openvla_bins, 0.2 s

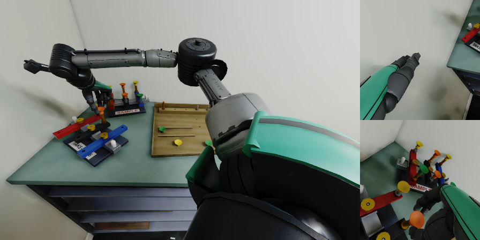R -332 -50 495, -12 81 58, -5 -59 81, 27, tips 15 25 125, 24 67 125, 6 68 126, -10 43 56, -22 41 51. L -355 60 43, -12 81 58, 81 41 -41, 29, tips 55 -104 74, 27 -143 97, 4 -154 102, -18 -145 97, -39 -121 88. Base. Head -55 31. Camera 1303, 11 -80 -58

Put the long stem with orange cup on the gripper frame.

128 131 130 128 128 128 33 128 128 128 128 128 128 128 128 128 128 128 128 128 128 128 128 128 128 128 128 128 78 128 128 128 128 128 128 128 128 128 128 128 128 128 128 128 128 128 128 128 128
